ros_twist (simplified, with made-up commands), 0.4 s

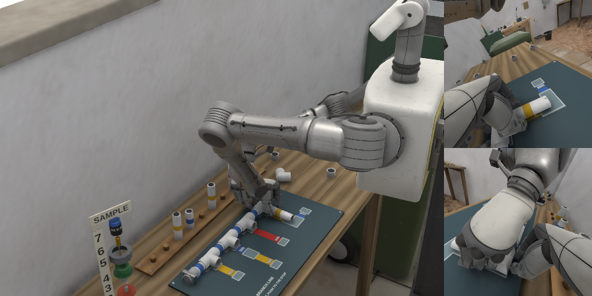R 518 -109 34, -34 5 -94, 14 99 0, 3, tips 16 37 134, 17 65 136, 7 47 80, -11 44 72. L 438 -116 31, -21 2 -98, 11 99 0, 12, tips 15 -29 134, 17 -67 135, 7 -48 70, -11 -46 63. Base. Camera -135 1336 1245, 40 -75 -52, -89 -45 -4

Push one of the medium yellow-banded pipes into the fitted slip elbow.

right_twist: {linear: {x: 0.002, y: -0.001, z: -0.001}, angular: {x: 0.00, y: 0.00, z: 0.00}}
right_gripper: {position: 0.003}
right_thumb: {thumb_x: 0.000, thumb_y: 0.000, thumb_z: 0.000}
right_index: {index_x: 0.000, index_y: 0.000, index_z: 0.000}
right_middle: {middle_x: 0.000, middle_y: 0.000, middle_z: 0.000}
right_ring: {ring_x: 0.000, ring_y: 0.000, ring_z: 0.000}
left_twist: {linear: {x: 0.013, y: -0.003, z: 0.002}, angular: {x: 0.00, y: 0.00, z: 0.00}}
left_gripper: {position: 0.000}
left_thumb: {thumb_x: 0.000, thumb_y: 0.000, thumb_z: 0.000}
left_index: {index_x: 0.000, index_y: 0.000, index_z: 0.000}
left_middle: {middle_x: 0.000, middle_y: 0.000, middle_z: 0.000}
left_ring: {ring_x: 0.000, ring_y: 0.000, ring_z: 0.000}
cmd_vel: {linear: {x: 0.000, y: 0.000}, angular: {z: 0.000}}
